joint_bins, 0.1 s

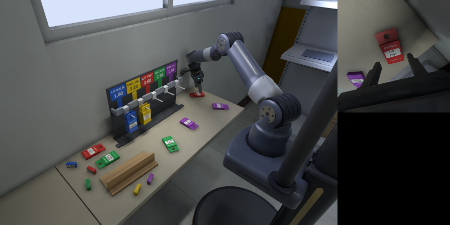R joints 22 71 45 -16 69 -71, 607 -281 57, -15 -21 -97, 82 -57 -1, 64. Torso joints 541. Base. Camera -53 747 737, 54 -60 -59, -73 -68 2

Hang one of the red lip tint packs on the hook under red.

128 128 128 128 128 128 148 128 128 128 128
